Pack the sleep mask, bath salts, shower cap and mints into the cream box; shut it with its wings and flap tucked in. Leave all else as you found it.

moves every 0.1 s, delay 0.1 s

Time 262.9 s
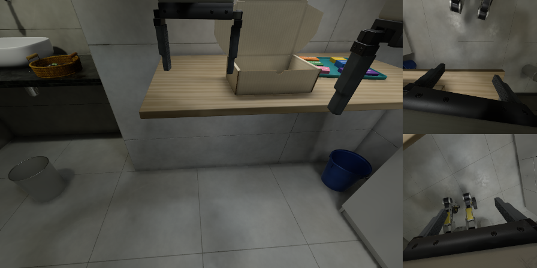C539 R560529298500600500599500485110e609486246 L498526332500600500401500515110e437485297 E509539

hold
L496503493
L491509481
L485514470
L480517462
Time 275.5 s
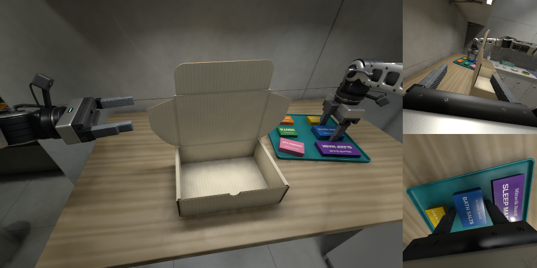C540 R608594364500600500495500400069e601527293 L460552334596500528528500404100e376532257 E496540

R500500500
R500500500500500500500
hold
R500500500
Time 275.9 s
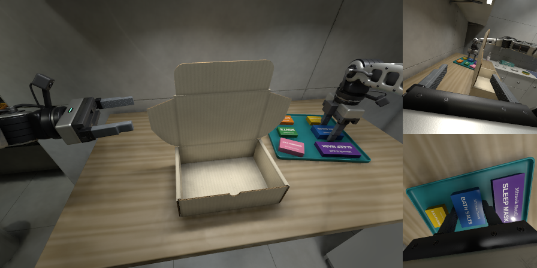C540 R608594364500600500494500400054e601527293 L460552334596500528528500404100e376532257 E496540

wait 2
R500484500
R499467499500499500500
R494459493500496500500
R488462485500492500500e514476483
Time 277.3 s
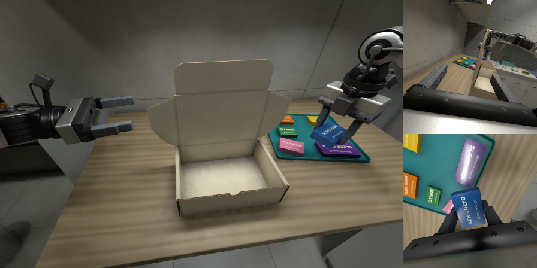C540 R582573334501600501558501419054e618516271 L460552334596500528528500404100e375532257 E496540

R439496471499464501500e487487515 Le500497501
R435497478499463501500
R433497486499463500500
R431499493499464500500
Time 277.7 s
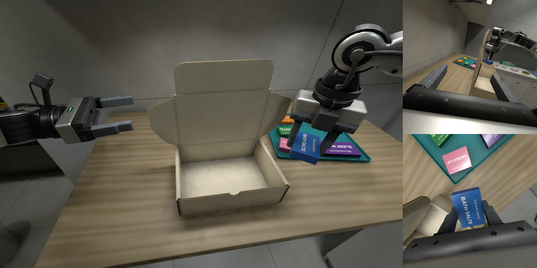C540 R557570321500600501591500459054e614511276 L460551334596500528528500404100e376531257 E496540

R434499498499467501500e455487538
R442500501499472501500e457490532
R458500502500480501500e467495522
R478500501500490501500
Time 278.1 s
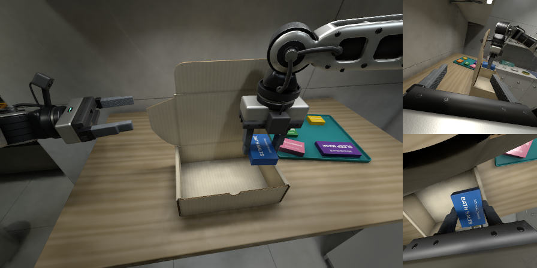C540 R531570319501600500600499505054e596506292 L460552334596500528528500404100e376531257 E496540

hold
hold
hold
hold
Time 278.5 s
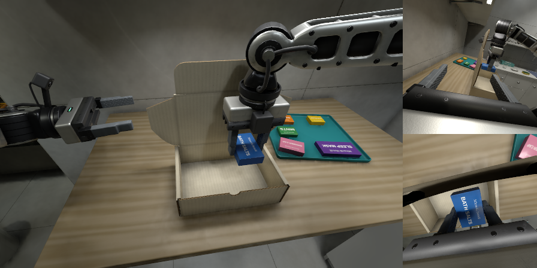C540 R525570319500600500599500514054e592505294 L460551334596500528528500404100e376531257 E496540

R501518500
R501535500
R500546499
R500545499e497518508
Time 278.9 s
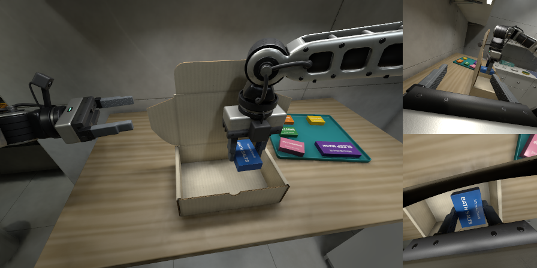C540 R525577319500600500599500514054e592509296 L460551334596500528528500404100e376531257 E496540

R500537499e495515507
R500526500e496511505
R500514500e499505502
hold
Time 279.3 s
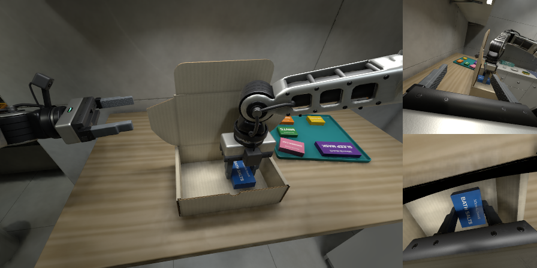C540 R525593319500600500599500514054e590515299 L460552334596500528528500404100e376531257 E496540

hold
hold
R500500500500500500515
hold
hold
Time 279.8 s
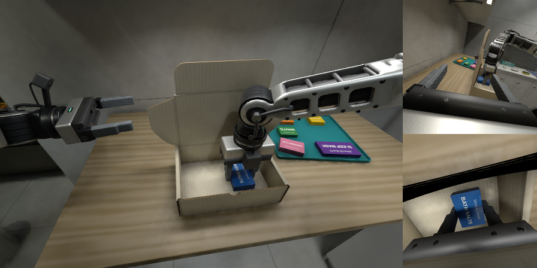C540 R525594319500600500599500514066e590516299 L460552334596500528528500404100e376531257 E496540

hold
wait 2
R500482500
R500464500
R500451500
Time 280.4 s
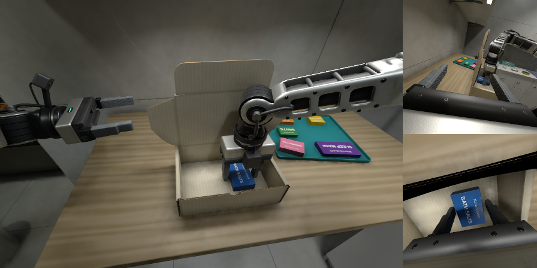C540 R525592319500600500599500514069e591515298 L460552334596500528528500404100e376531257 E496540

R504450499500502500500
R522461498500513500500
R542476496499524500500e533492472
R557489496499532500500e541499464
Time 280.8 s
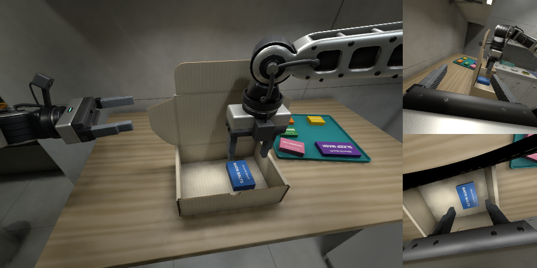C540 R529572319500600501600500507069e596507293 L460552334596500528528500404100e376531257 E496540

R562497498500534500500
R564503504500533499500
R563505511500532499500
R559505517500535499500
